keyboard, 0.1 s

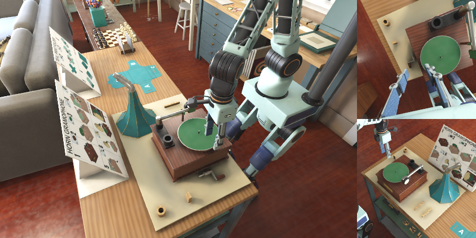R 126 567 461, 1 100 1, -35 -1 94, 54. Base. Camera 794, 1 72 69, 100 -1 0

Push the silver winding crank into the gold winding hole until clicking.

> d13 f21 s10 q1
